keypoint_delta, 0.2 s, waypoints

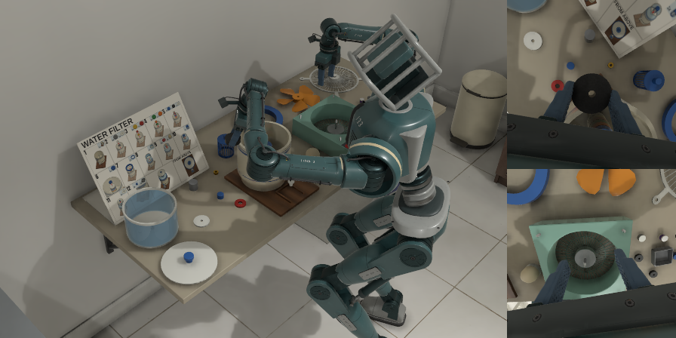R 281 1370 2161, 0 100 0, 57 0 82, 64. L -60 1355 1770, -35 94 4, 8 -1 100, 49. Base. Camera 2297, 0 64 76, 100 0 0

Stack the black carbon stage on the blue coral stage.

R500498500 L544493519506501500501501510 B500500500
